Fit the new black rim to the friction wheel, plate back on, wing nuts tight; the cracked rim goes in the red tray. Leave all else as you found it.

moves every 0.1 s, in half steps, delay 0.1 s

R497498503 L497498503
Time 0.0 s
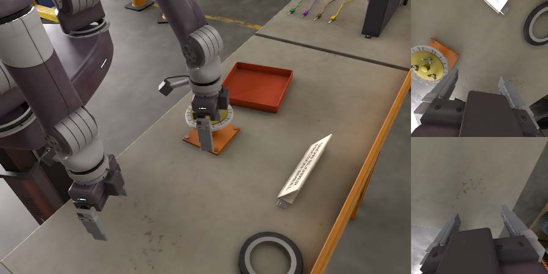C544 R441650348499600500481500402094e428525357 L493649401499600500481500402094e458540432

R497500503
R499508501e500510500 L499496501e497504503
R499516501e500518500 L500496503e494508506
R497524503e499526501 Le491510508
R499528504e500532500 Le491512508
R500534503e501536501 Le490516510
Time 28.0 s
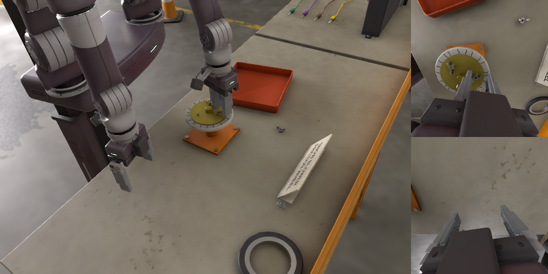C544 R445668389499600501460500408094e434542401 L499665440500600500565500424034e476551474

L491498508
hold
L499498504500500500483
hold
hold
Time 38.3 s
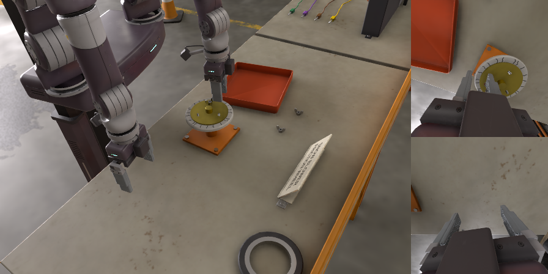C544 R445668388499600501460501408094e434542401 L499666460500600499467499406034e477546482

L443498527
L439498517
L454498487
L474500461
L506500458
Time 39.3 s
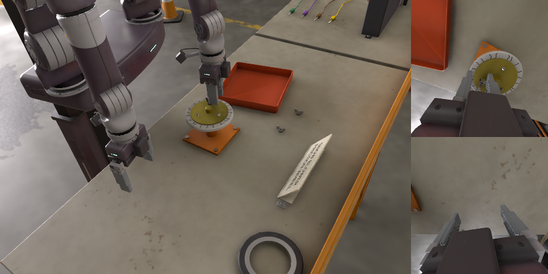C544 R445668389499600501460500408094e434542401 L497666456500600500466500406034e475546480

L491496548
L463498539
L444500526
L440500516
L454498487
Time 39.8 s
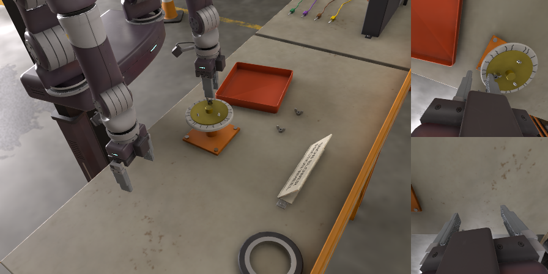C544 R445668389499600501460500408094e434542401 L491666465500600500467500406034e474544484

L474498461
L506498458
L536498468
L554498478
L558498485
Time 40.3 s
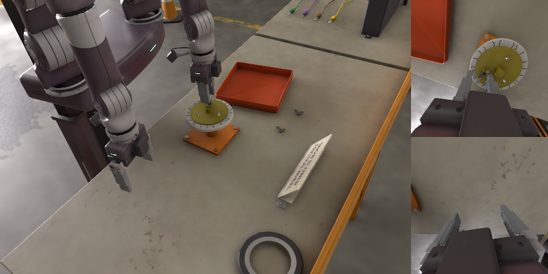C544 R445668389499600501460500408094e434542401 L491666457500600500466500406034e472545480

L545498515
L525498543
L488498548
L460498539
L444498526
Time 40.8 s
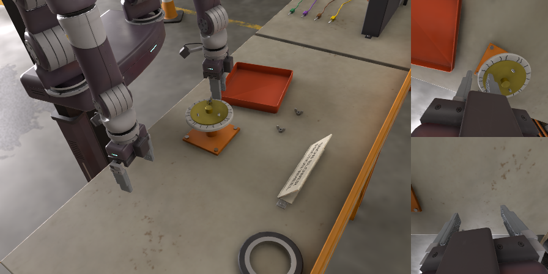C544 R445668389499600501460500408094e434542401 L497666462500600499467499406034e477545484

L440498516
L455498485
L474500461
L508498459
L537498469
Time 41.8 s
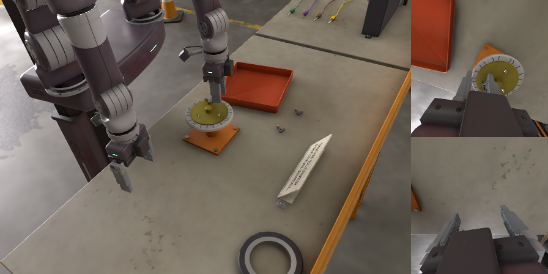C544 R445668389499600501460500408094e434542401 L498665458500600500467500406034e476546481

L461498535
L446498522
L445500512
L456500487
L475498463
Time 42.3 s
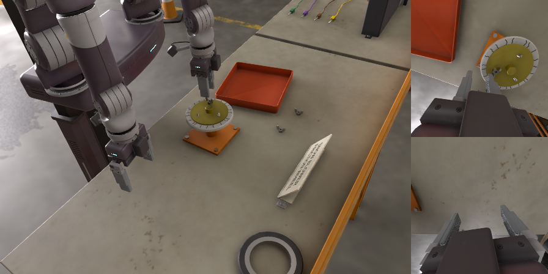C544 R445668389499600501460500408094e434542401 L488665464501600500467500406034e472543484

L508498459
L532498469499500501480
R500498503 L527498482
L509498489500500500483
L497498494
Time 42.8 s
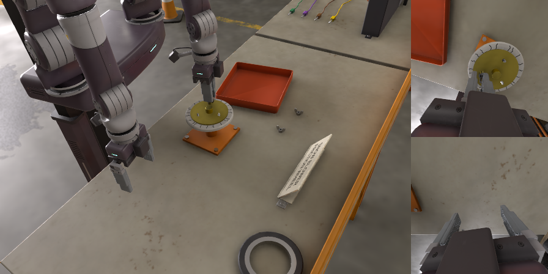C544 R445668389499600501460500408094e434542401 L491665456500600500467500406012e472545481

L496498496499500499488
hold
L500500503500498500500
L499498501500484500500
L499498501500468500500
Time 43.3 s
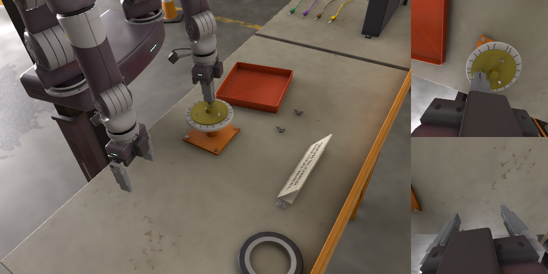C544 R445668389499600501460500408094e434542401 L491665455500600500468500405003e472545480

L499496501500460500500
L499492501499462501500
L499494501497476500500
L500496503
hold
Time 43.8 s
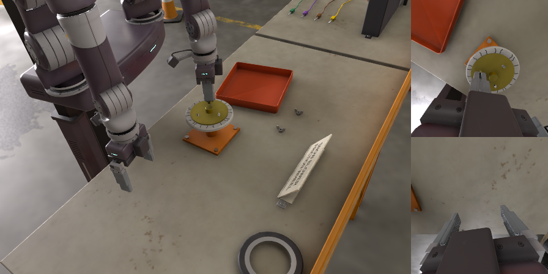C544 R445668389499600501460500408094e434542401 L491665455500600499496499400003e472545480

hold
R515494524500502500495 L500476503
R536490549500504500486 L510456502500504500500
R553484572499506499500 L545462504500512500500
R562482587499508499491 L583482506501520499500
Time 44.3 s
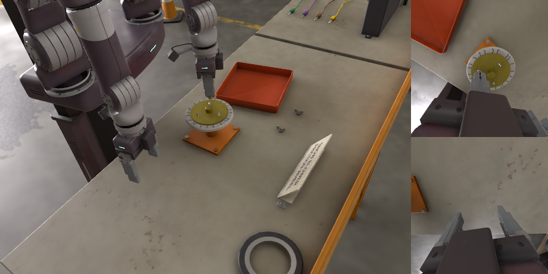C544 R450667395499600500458500409080e436542405 L492659454500600499494499400003e470542483

R569482592501510499500 L607494502501524499500
R571484593501510499492 L612498500501526499500
R569486594501508499500 L610506499501528499500
R566488594501508499491 L606518500500530497500
R566490594503510497500 L600536500500528497500
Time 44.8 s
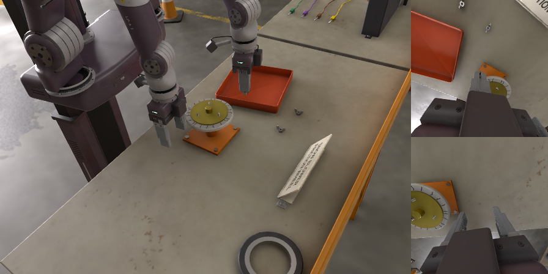C544 R468663417499600499451499413054e444539422 L520659454499600500471500404003e483547484

R568494593504510499491 L593554501500528497500
R569496594504508499500 L589566500500528497500
R566496592503508500495 L583572500500528497500
R557496579501508499500 L579574498500526497500
R541496560501506499500 L571572498499524499500
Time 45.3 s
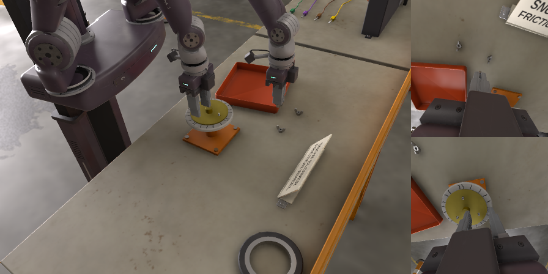C544 R486662440499600499444499417040e452542437 L544674454499600500448500415003e500566482

R522498534 L547564499499516499500
R507498513 L521554499499508496500
L504544499
L499534499
R497498500 L497520500500502500500
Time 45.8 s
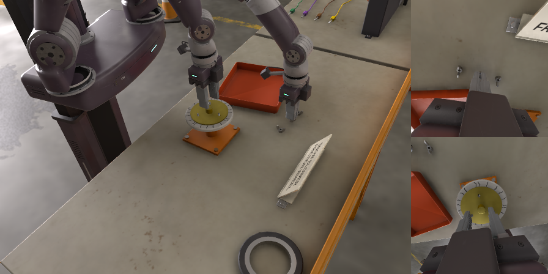C544 R490661446500600499442500418040e454544442 L552689454500600500440500420003e507584481

hold
L499500501500500500500
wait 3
R497498500
hold
R497498500
hold
R497498500
hold
R496506499
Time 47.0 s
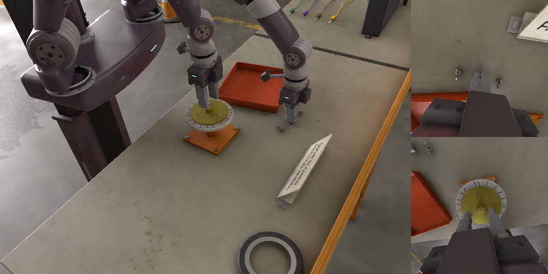C544 R490661446500600500442500418040e454544442 L553690454500600500439500421003e507587481

R493520496
R493530496500498500500
R496530499
R497522500
hold
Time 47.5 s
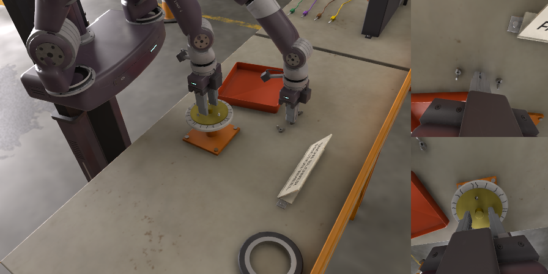C544 R489667445500600500443500418040e457547442 L553690454500600500439500421003e507587481

hold
hold
R499500501500500500460 L497500500500500500515
hold
hold
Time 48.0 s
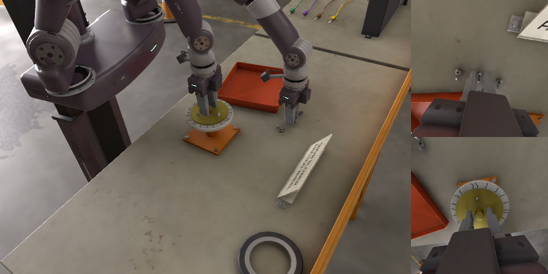C544 R489668445500600500443500418020e458548442 L552691454500600500439500421018e507587481

R497498500
R497492500 L497488500
R497484500 L499472501
R497472500 L499460501
R497460500 L497456500
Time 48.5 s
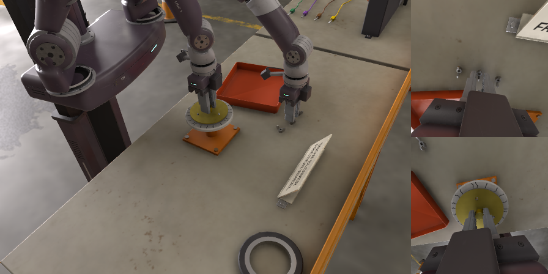C544 R489666445500600500443500418020e457547442 L553687454500600500439500421018e507585481

R497464500 L496466501
R499480501 L496482501
hold
hold
hold
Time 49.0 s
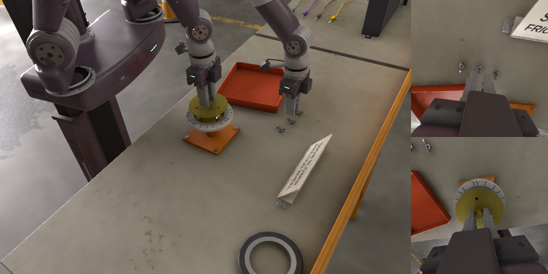C544 R489661445500600500443500418020e453543441 L552682454500600500439500421018e506580482

R497496500
hold
L496496499
R497496500
hold
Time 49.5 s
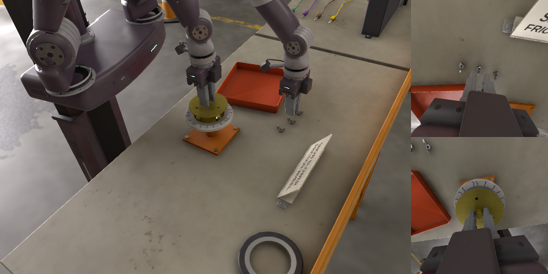C544 R489661445500600500443500418020e453543441 L552682454500600500439500421018e506580482

hold
hold
R486498477
R474500450
R464500423
R459502409
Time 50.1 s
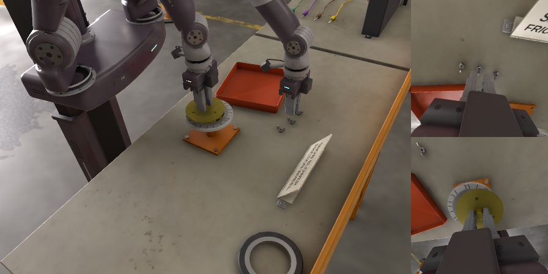C544 R486661439500600500443500418020e452542438 L552682454500600500439500421018e506579482

R455502402
R452504402
R455514405
R458530410
R463554422
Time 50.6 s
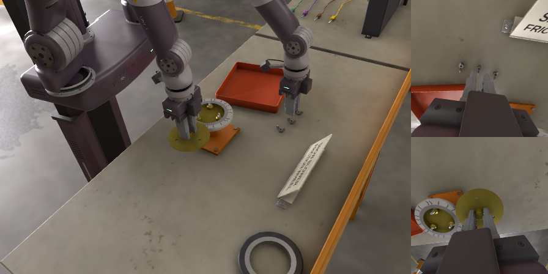C544 R475664414500600501443501418020e448542423 L552682454500600500439500421018e506579482

R470574434
R474584447
R479580459
R485566476
R492550491
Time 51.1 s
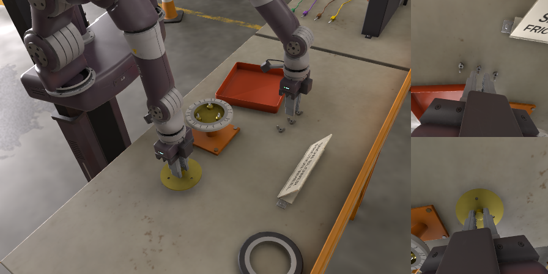C544 R468684399500600501443500418020e454556407 L552682453500600500439500421018e506579482

R497538500
R499530501
R499516501
hold
hold
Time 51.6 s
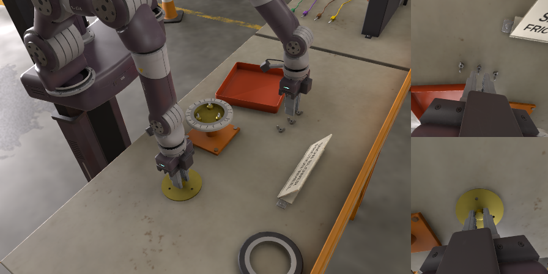C544 R468691399500600500443500418020e458565404 L552682454500600500439500421018e506579481

hold
R499502501500500500516 L492476500500502500500
Re497506503 L477454500500506500507
L446442499500516500500
R497492503 L412444499500524500513
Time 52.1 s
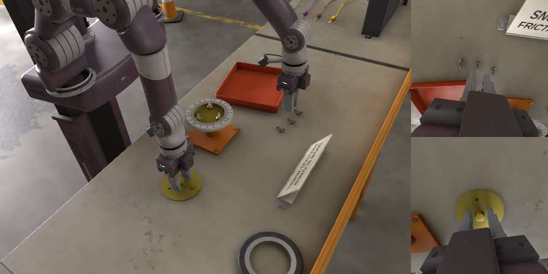C544 R468692399500600500443500418036e458565404 L550676453500600500437500422025e504575482

R497474500 L397446497500530500500
R503460492500504500500 L391454497501532501506
R523466464500518500500e489480503 L388464497501532501500e444434493
R542482437500532500503e495502474 L387476498501530501506e468464495
R552492419500540500500e500506480 L385488497500530503500e444456491
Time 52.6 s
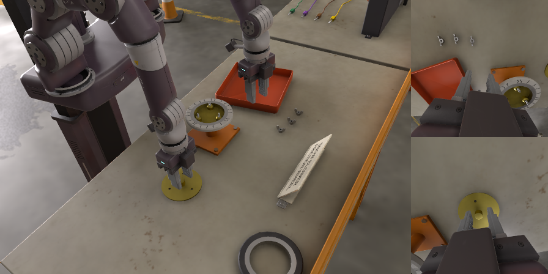C544 R471685394500600500436500423037e455561404 L523664452501600500419501442043e489555482

R554498415500542500500 L390500495500530503500
R554498412499542499500 L418514499501522501500
R554498415499544499500 L452528502501512501500
R555498416499544499500 L479522504
R556500415499542499504 L494508503
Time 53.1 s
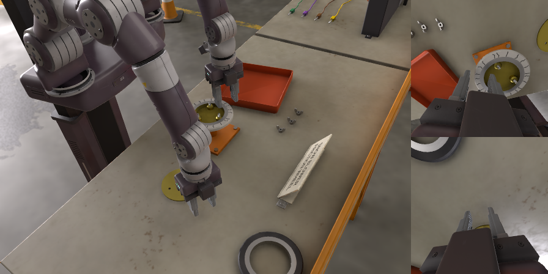C544 R485685371500600501412500453039e456568395 L503667452501600500409501458043e479549478

R555500416499542499500
R554498415499542499503
R552498416499542499500 L497498503
R551500420499540499500
R541506438499532499500
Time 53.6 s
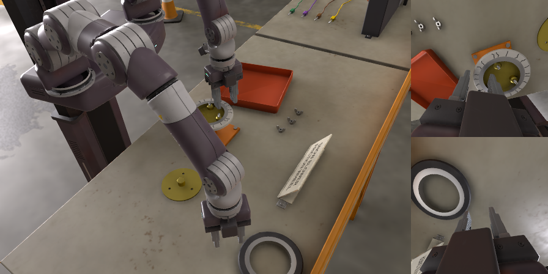C544 R499686348500600501401500489043e459582385 L502668452500600500409500458043e479550478

R528510459499522499500
R513508482
hold
hold
hold
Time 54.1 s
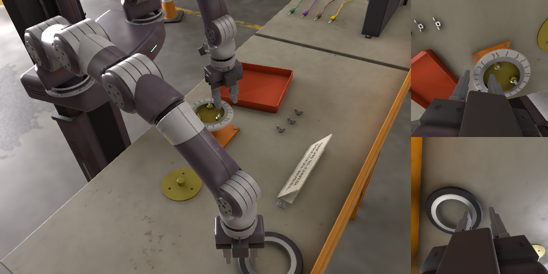C544 R505688340500600501400500502043e460595381 L502668452500600500409500458043e479550478

hold
hold
R501498504 L500500503
L501500504
hold
hold
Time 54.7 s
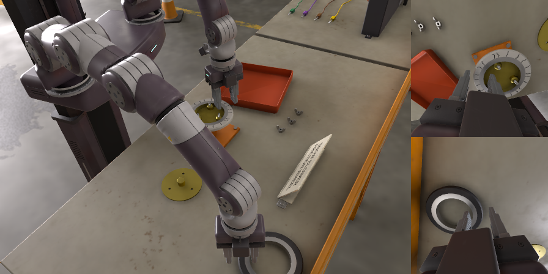C544 R505688341500600500400500502043e461595382 L503668452500600500409500458043e479550478

hold
R504508504 L499510501
R508518503 L497520500
R506524503 L499524501
R503520500 L499520501
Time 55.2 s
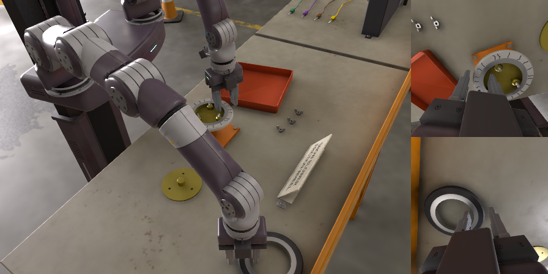C544 R506690341500600500400500502043e461598382 L503671451500600500409500458043e480551477

R500512503 L500512503
hold
hold
L497498503
hold
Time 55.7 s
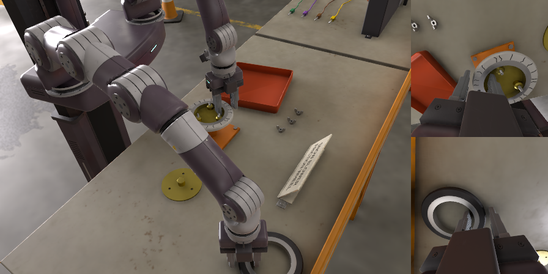C544 R506693341500600500400500502043e461602382 L503673452500600500409500458043e481554476

hold
R499496501500500500460 L500498503500502500460
R497496503500500500460 L500498503500502500460
R499498504500500500468 L500498503500500500460
L499498501499500499490
R499492504 L499494501499500499490
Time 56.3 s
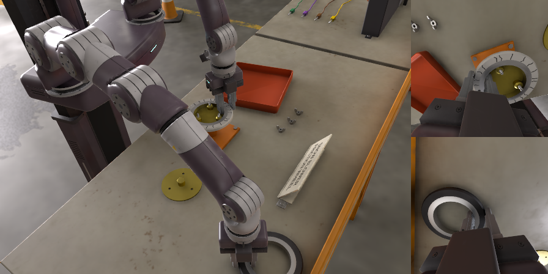C544 R506693341500600500400500502027e461602382 L503673452500600500409500459027e481554476

R499482501 L499488501500500500490
R499468501 L499474501
R500452503 L497460503
R499454504 L497452503
R499470504 L496454504
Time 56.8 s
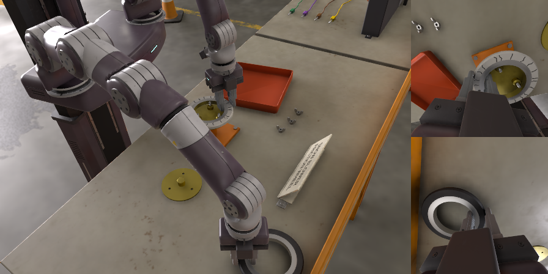C544 R506689341499600501400499502027e461597382 L503669451501600501409501459027e479551477

L497462503
hold
hold
L500496503
R499492501499500496500
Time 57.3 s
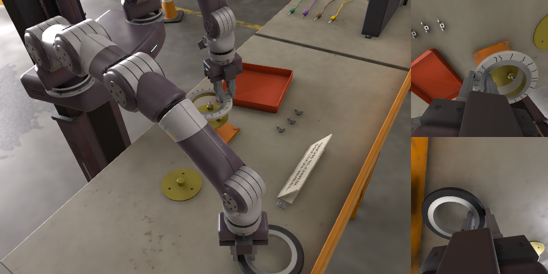C544 R506686341499600501400499502027e461595382 L503663451501600501409501459027e477546480

L497494503497500503500
hold
R499496504
hold
R500480503e504490499 L507496516e501500501
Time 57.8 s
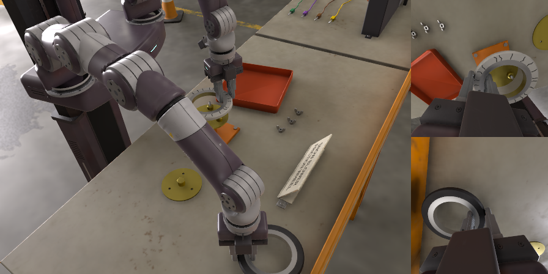C544 R506685341500600500400500502027e461594382 L503663451500600500409500459027e477546480

R500454503e500488500 L521496539e520500517
R497428514499496499500 L539496563
R491414534499488499500 L551498581
R489422555499476499500 L558498591
R485450573501466499500 L559498596
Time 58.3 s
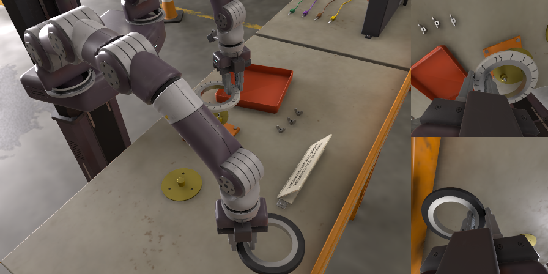C544 R506674343500600500400500498027e460583384 L510663462500600500409500459027e482545486

R480474583500462500500 L561498594
R480484586500462500500 L559500593
R482484587501460499500 L559506593
R482484587501460499500 L559514593
R482484587500462500500 L558522589
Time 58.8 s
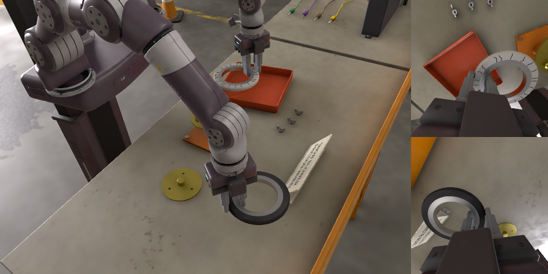C544 R502667363501600499406500465027e457565396 L526664486499600499409499459027e492547500

R480484586500462500500 L557532587
R480484586503460500500 L546540573
R480486586503460500500 L529544547
R480490586501460499500 L514544523
R479492585501460499500 L503540509
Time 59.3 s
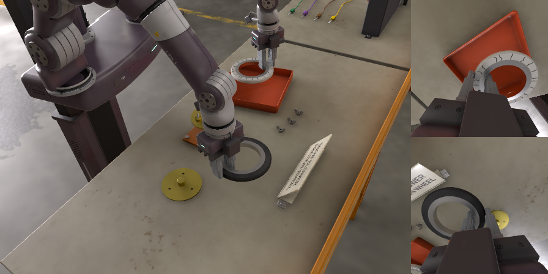C544 R498664385500600499424500435027e455555408 L540674505500600499409499459027e504556511

R477494586501460499500 L496528501
R479494587503460500500
R479496587503460500500 L496498499
R480496586503460500500
R480498586501460499500
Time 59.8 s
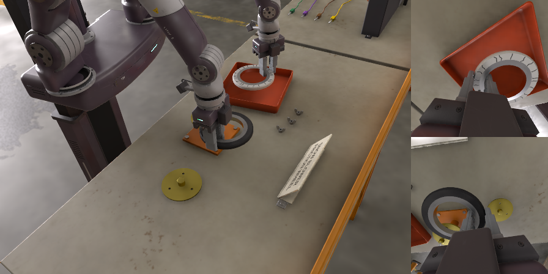C544 R493663407501600499453500412027e453549420 L540681506500600499409500459027e507562511

R480498586501462499500
R479498582501462501500
R480496575503466500500
R485496556503474500500
hold
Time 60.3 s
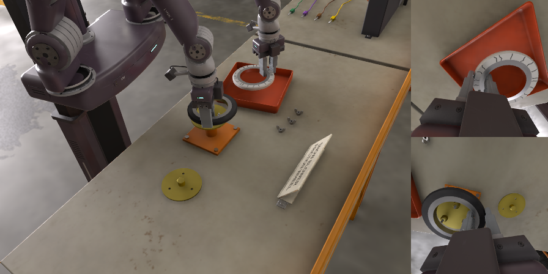C544 R489663428501600499485499401027e451546432 L540681506500600499409500459027e507562511

R496498507
hold
hold
R496494501503500500500
Re544478496
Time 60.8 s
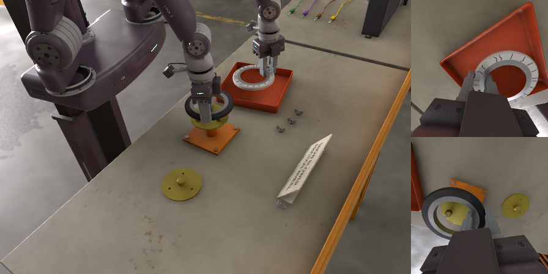C544 R488663431501600499490499400027e451546433 L540681506500600499409500459027e507562511

L493492498
hold
L494494497
R497496500503500500500
hold
